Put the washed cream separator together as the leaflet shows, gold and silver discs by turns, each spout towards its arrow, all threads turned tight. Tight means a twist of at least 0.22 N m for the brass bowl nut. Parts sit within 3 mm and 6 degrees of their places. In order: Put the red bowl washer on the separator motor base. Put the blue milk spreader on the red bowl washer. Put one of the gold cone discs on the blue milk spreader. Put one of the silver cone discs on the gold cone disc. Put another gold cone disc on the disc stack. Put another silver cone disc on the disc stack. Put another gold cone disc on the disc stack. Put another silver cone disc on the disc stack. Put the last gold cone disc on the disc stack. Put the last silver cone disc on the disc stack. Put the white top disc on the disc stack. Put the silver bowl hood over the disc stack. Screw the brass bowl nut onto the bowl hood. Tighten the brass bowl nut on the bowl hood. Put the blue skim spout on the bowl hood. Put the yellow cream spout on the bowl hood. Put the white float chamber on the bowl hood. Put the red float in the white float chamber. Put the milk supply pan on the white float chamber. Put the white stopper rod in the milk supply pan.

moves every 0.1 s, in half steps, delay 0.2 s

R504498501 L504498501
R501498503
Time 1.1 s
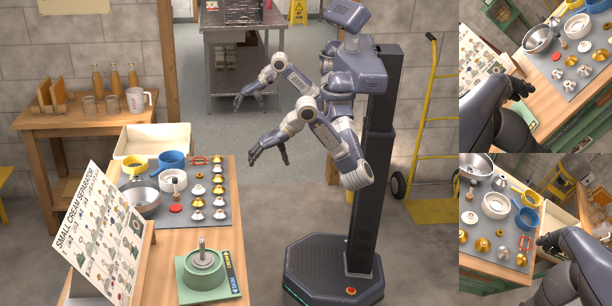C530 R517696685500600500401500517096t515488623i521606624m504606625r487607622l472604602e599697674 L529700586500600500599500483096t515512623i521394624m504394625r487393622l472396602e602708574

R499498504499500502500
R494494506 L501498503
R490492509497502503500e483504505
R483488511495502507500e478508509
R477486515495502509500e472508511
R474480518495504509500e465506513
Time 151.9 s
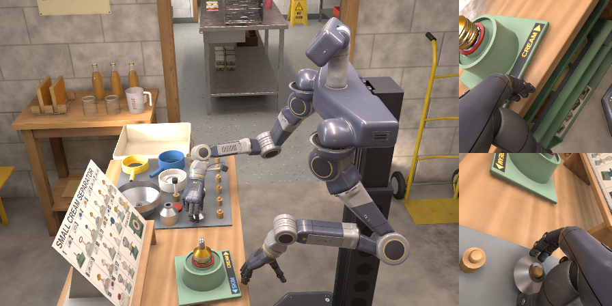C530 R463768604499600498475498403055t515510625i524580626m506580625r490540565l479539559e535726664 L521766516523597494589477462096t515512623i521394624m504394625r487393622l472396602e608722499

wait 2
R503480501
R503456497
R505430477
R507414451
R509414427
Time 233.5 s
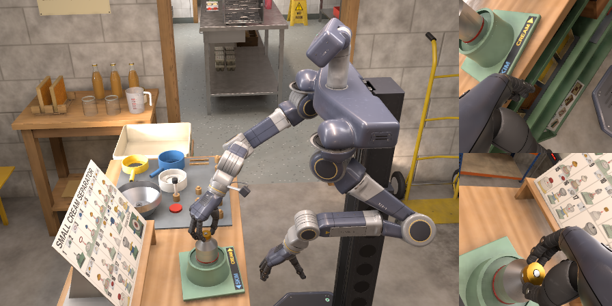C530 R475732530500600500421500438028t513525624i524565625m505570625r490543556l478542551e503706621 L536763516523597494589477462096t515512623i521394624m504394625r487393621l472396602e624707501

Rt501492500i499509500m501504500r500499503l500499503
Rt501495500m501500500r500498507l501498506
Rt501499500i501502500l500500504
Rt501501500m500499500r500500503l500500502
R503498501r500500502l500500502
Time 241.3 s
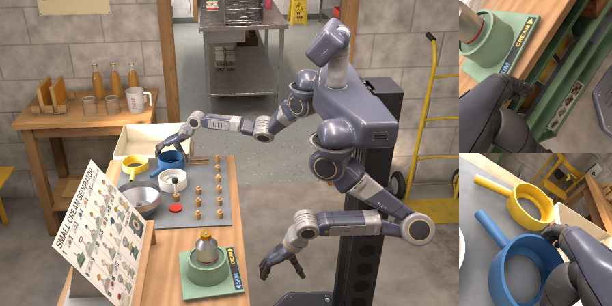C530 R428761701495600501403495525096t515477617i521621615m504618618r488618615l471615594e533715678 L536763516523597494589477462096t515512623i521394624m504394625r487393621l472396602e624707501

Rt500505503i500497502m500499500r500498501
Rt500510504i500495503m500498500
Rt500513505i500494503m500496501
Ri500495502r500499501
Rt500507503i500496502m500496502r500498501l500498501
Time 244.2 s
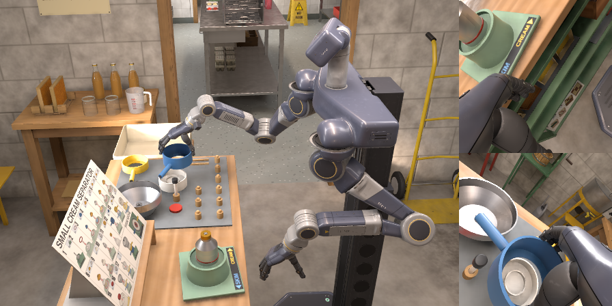C530 R443726649494600501400494500096t514484621i521614619m504613622r487609620l471606600e533717677 L536763516523597494589477462096t515512623i521394624m504394625r487393621l472396602e624707501

R533472384500482500500e458486476
R535476383499482498500e453482472
R535478383499484498500e450482464
R535478383498484501500e449482456
R535480383498482501500e449480449
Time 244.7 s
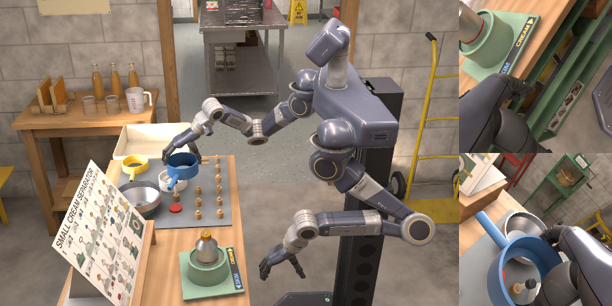C530 R452719617495600500401495484096t515485621i521614618m504614622r487609620l471606600e522714670 L536763516523597494589477462096t515512623i521394624m504394625r487393621l472396602e624707501

R535482383500482500500t498508501i499495502m500494501r501496501e449478443
R535484383500484500500e451476436
R535486383498484501500e456476430
R535486383498482501500e461476427
R535490383500482500500e468474422
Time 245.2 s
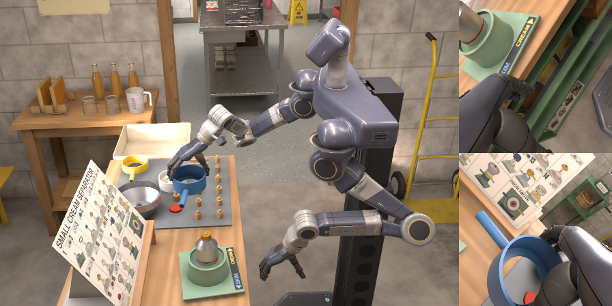C530 R461714585495600499405495469096t515486621i521615618m504614621r488609620l471606600e508709655 L536763516523597494589477462096t515512623i521394624m504394625r487393621l472396602e624707501

R535492383500484500500e473474420
R535496383498484501500e479476418
R535500383498482501500e487478418
R534508387498482501500e495480422
R533518396499484503500t497506501r501495502
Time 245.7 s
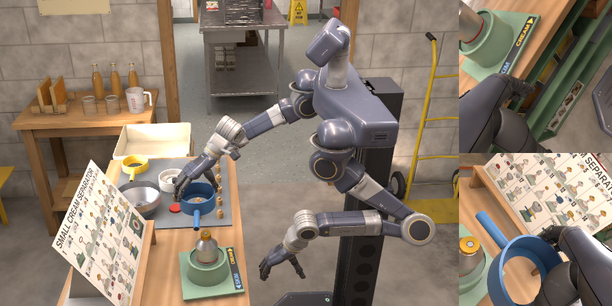C530 R470712549496600498412495453096t515486621i521615618m504614621r488609620l471606600e499700629 L536763516523597494589477462096t515512623i521394624m504394625r487393621l472396602e624707501

R523538431498490501500
R511556469498496501500
R503568495r501496501
R501568502
R501568504e516530518
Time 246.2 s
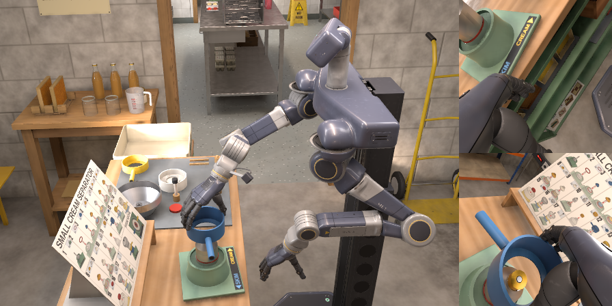C530 R476722529496600498417495444096t515486621i521614618m504614621r488609621l472606600e502703619 L536763516523597494589477462096t515512623i521394624m504394625r487393621l472396602e624707501

R501568502e516528516
R503560501e515526512
R503546503
R501524504
hold
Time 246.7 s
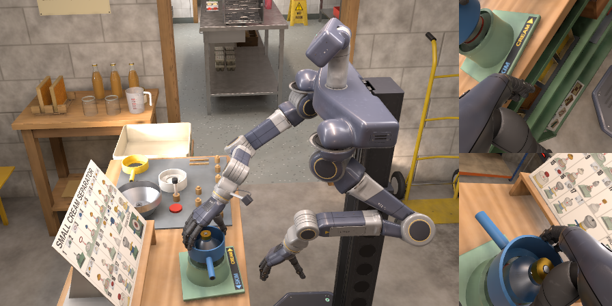C530 R476739529496600498417495444096t515486621i521614618m504614621r488609621l471606600e505709622 L536763516523597494589477462096t515512623i521394624m504394625r487393621l472396602e624707501

hold
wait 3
R501498504
hold
hold
R503498503
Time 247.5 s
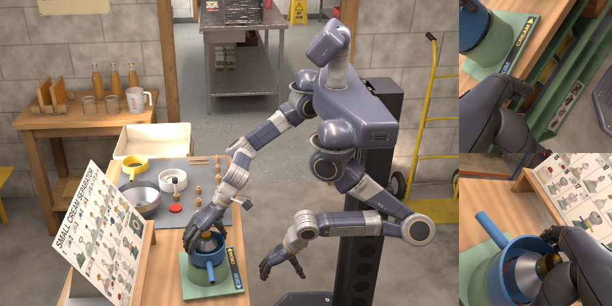C530 R476742530495600498417495444096t515486621i521614618m504614621r488609621l471606600e506711623 L536763516523597494589477462096t515512623i521394624m504394625r487393621l472396602e624707501

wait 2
R501500504497500499500
R501502504496500499500
R501508504496500499500
R503512501
R503508501
R503502501t499506501i500495502m500495501
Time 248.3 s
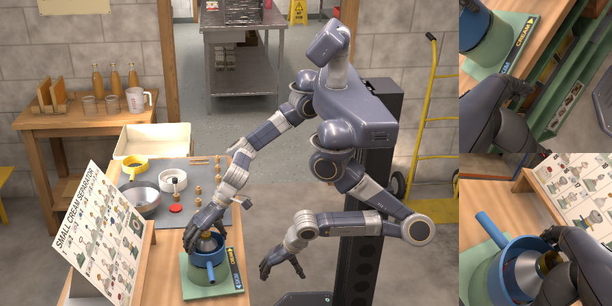C530 R476744530496600495417494444096t515486621i521614618m504614621r488609621l471606600e507712624 L536763516523597494589477462096t515512623i521394624m504394625r487393621l472396602e624707501

hold
hold
Rt499503500i500497501m500497500r500498501
Rt499500500i499500500m500499500r499500500
Rt500498499i500502499m500502499r500502499l500502499
Rt500497499i500503498m500503498r500503498l500503498
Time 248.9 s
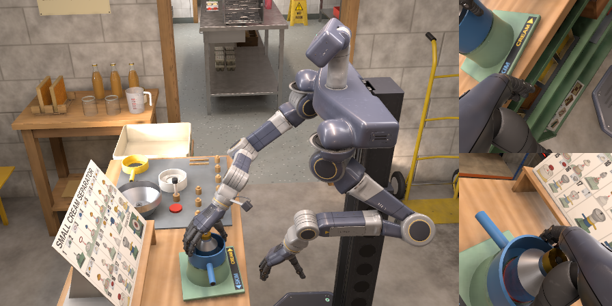C530 R476745530496600495417494444096t515485620i521615618m504614621r488610621l471606600e507713624 L536763516523597494589477462096t515512623i521394624m504394625r487393621l472396602e624707501

Rt499496498i500504497m500504497r501504497l500504497
Rt500492496i500508493m500508494r501507495l499511491
Rt500489494i500507495m500507494r500511492
Rt501491495i500503498m500505496r500510493l500507494
Rt500495496l500503497
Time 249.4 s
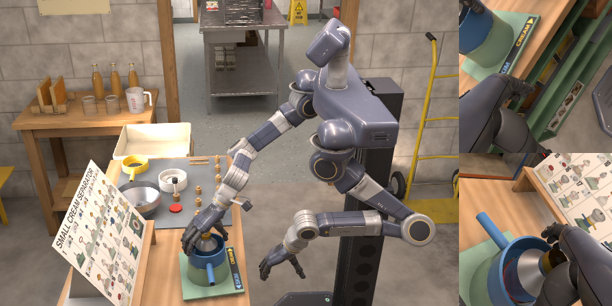C530 R476745530496600495417494444096t515475616i521623612m504623615r488619614l471618592e507713624 L536763516523597494589477462096t515512623i521394624m504394625r487393621l472396602e624707501

Rt500498498i500500501
hold
Rt500499500
R501488502
R501466504
R503440501
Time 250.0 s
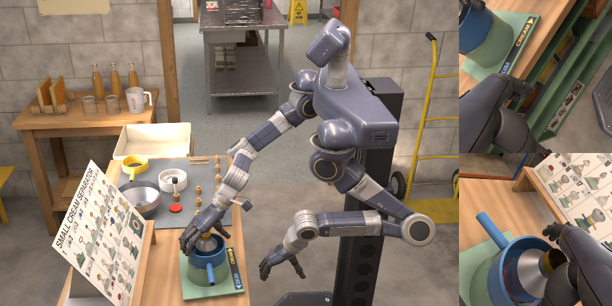C530 R476744530496600495417494444096t515470612i521624612m504625613r488625610l471620589e507713624 L536763516523597494589477462096t515512623i521394624m504394625r487393621l472396602e624707501

R503416501e475462487
R503412501e474456485
R503428501e480464485
R503456501
R501480504
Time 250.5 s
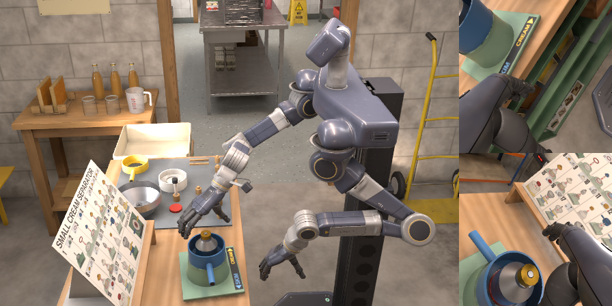C530 R476726530496600495417494444096t515469612i521624612m504625613r488625610l471620589e503706622 L536763516523597494589477462096t515512623i521394624m504394625r487393621l472396602e624707501

hold
hold
R503500501
hold
hold
R503500501
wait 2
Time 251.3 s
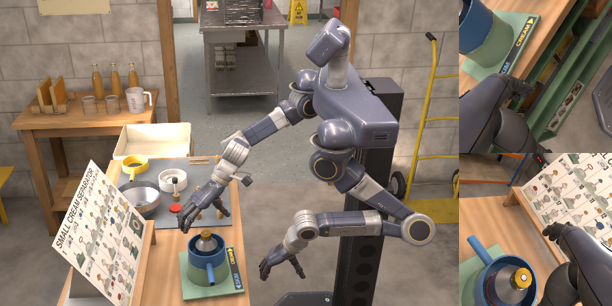C530 R476723530496600495417494444096t515469612i521624612m504625613r488625610l471620589e501703621 L536763516523597494589477462096t515512623i521394624m504394625r487393621l472396602e624707501

hold
B500499503
B499495513
B498489527
B497484541
B497480553
B497476562
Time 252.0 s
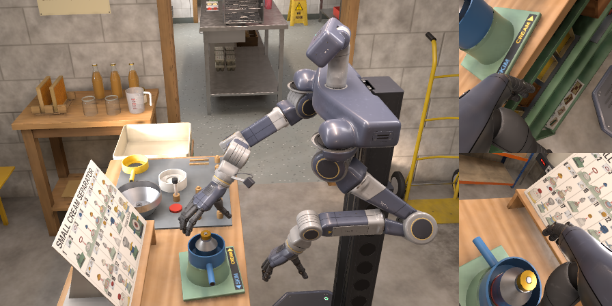C530 R478723527497600495419494441096t515469612i521624612m504625613r488625610l471620589e500703619 L539763516523597495591477465096t515512623i521394624m504394625r487393621l472396602e627707505

B496473568
B496472572
B496472573
B496473571
B496475565
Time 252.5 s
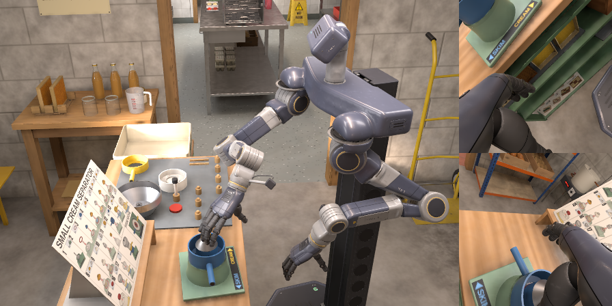C530 R495723517498600494435494424096t515469612i521624612m504625613r488625610l471620589e494703611 L556763520524597500596477488096t515512623i521394624m504394625r487393621l472396602e645707530

B497478557
B498482546
B498487534
B499492520
R502500500
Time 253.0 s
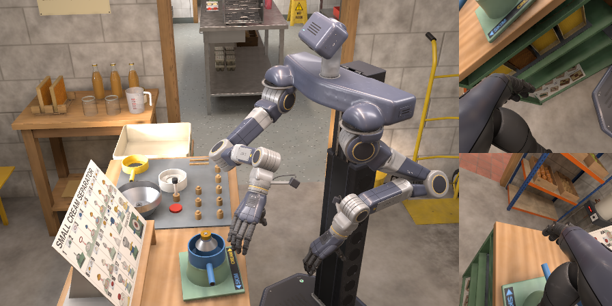C530 R513723511499600494455494411096t515469612i521624612m504625613r488625610l471620589e491703602 L572763528523597505597477510096t515512623i521394624m504394625r487393621l472396602e655707558

hold
hold
hold
hold
hold
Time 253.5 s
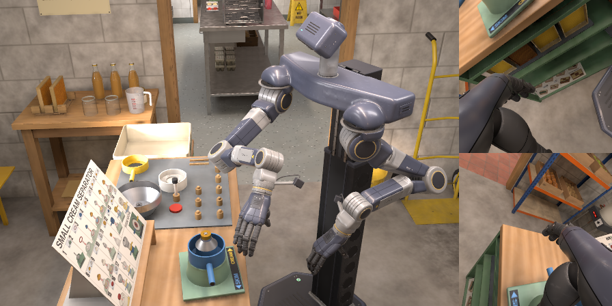C530 R515723510499600494458494409096t515469612i521624612m504625613r488625610l471620589e490703601 L574763529523597506596477514096t515512623i521394624m504394625r487393621l472396602e656707562

hold
hold
R493486515500504500500
R481476531500508500500
R462476559500514500500
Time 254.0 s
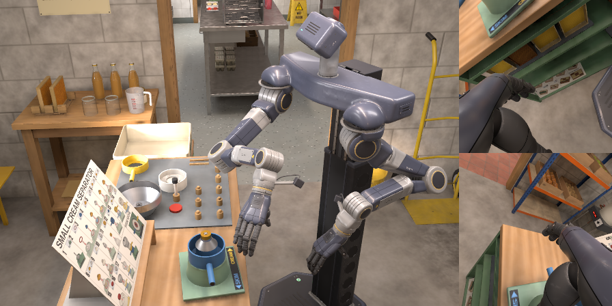C530 R515723510499600494458494410096t515469612i521624612m504625613r488625610l471620589e490703601 L574763529523597506596477514096t515512623i521394624m504394625r487393621l472396602e656707562

R446484584500522500500
R434492600500526500500e472524570
R431498605502528500500e475524576
R429504607502528500500e482528580
R429506605502528500500e489530584
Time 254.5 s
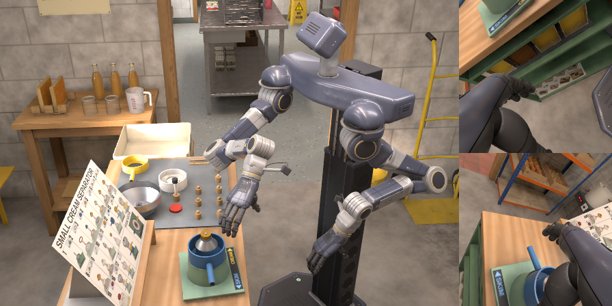C530 R504718527498600494444494417096t515469612i521624612m504625613r488625610l471620589e485707612 L574763530523597506596477514096t515512623i521394624m504394625r487393621l472396602e656707562

R429508605502530500500e497530585
R431510607502530500500e505530587
R431512607502528500500e513530587
R429512605502528500500e520526586
R429512605502528500500e526524584
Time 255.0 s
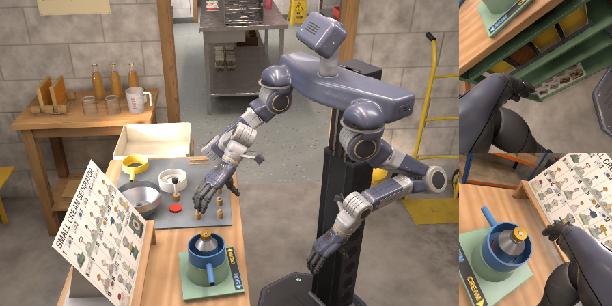C530 R484720555497600494424494436096t515469612i521624612m504625613r488625610l471620589e483715636 L574763530523597506596477514096t515512623i521394624m504394625r487393621l472396602e656707562

R431512605502528500500e535524580
R432514604502528500500e541522573
R432514604502528500500e544518567
R432514604502528500500e546516560
R432516604502528500500e546514549
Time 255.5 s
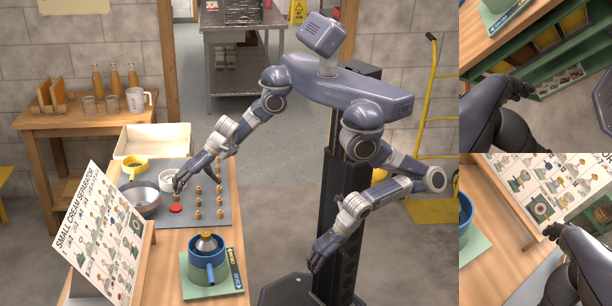C530 R465724584496600496410494458096t515469612i521624612m504625613r488625610l471620589e492722658 L574763530523597506596477514096t515512623i521394624m504394625r487393621l472396602e656707562

R432516604502528500500e544512543
R432516604502528500500e539508535
R432518602502530500500e532506530
R432518602500530502500e527502527
R432518602500528502500e519500523
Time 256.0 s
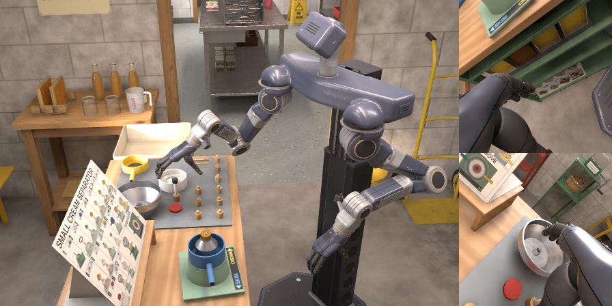C530 R446728612495600499402495483096t515469612i521624612m504625613r488625610l471620589e504726672 L574763530523597506596477514096t515512623i521394624m504394625r487393621l472396602e656707562

R432518602502528500500e512496521
R432520602502528500500e504492517
R432520602502528502500e500490518
R432522602502528502500e492488517
R432522602500528502500e486484515
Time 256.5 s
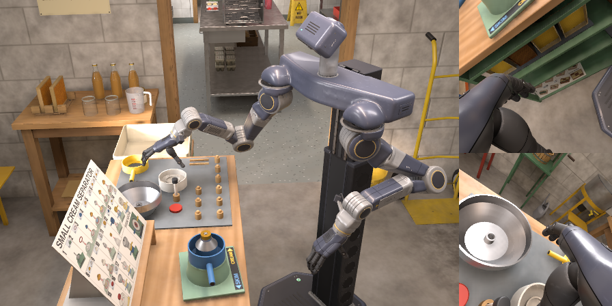C530 R425734643495600500401495512096t515469612i521624612m504625613r488625610l471620589e508725679 L574763530523597506596477514096t515512623i521394624m504394625r487393621l472396602e656707562

R432522602500528502500e480480514
R432524602502528502500e475476513
R432526600502528502500e469472509
R433528598502528502500e464468506
R431532595502528502500
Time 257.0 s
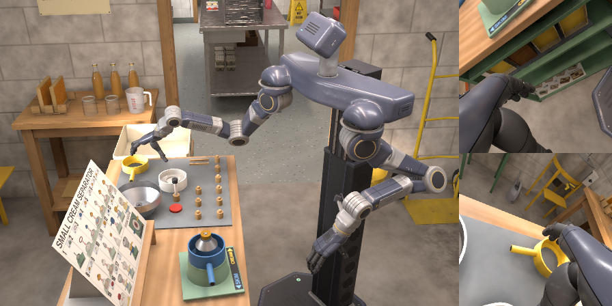C530 R406741671496600502407495538096t515469612i521624612m504625613r488625610l471620589e502718683 L574763530523597506596477514096t515512623i521394624m504394625r487393621l472396602e656707562

R434536594502526502500
R442540585500524502500
R452544569502520502500
R471544539502512502500
R489540512
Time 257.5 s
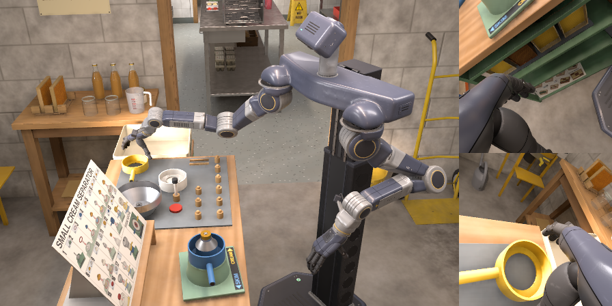C530 R390751694497600502418496557096t515469612i521624612m504625613r488625610l471620589e492710682 L574763530523597506596477514096t515512623i521394624m504394625r487393621l472396602e656707562

R500522500502502502500
hold
hold
hold
hold
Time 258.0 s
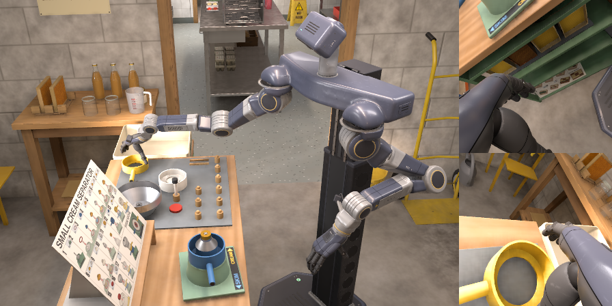C530 R386759700496600503422495562096t515469612i521624612m504625613r488625610l471620589e488708680 L574763530523597506596477514096t515512623i521394624m504394625r487393621l472396602e656707562

hold
R503496497
hold
R503496497
hold
hold
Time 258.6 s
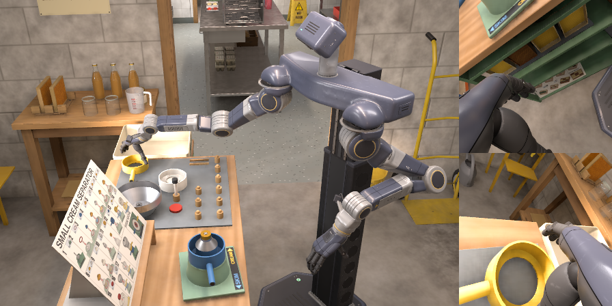C530 R386759699496600503422495562096t515469612i521624612m504625613r488625610l471620589e488708679 L574763530523597506596477514096t515512623i521394624m504394625r487393621l472396602e656707562

R502498500
R502504500t500503502i500498501r500496503l501497503
R502516500t500504502i500496502m500499500
R502526498t500502501i500496503m500498502
R504526501i500499501m500500501
R502518500t500505502i500498501m500498501
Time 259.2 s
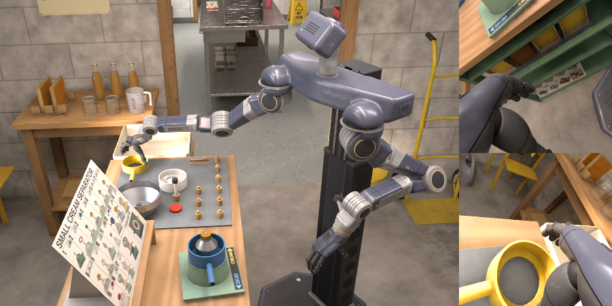C530 R386761699496600503422495562096t515471614i521622614m504624613r488622612l472617592e488709679 L574763530523597506596477514096t515512623i521394624m504394625r487393621l472396602e656707562

Rt500501500i500499500m500499500
R502498498t500503501i500497502m500497501
Rt500499500i500501500m500498502
Rt500503502i501500500m500500501
Rt500503502i500496503m500496503r500495504l500495504
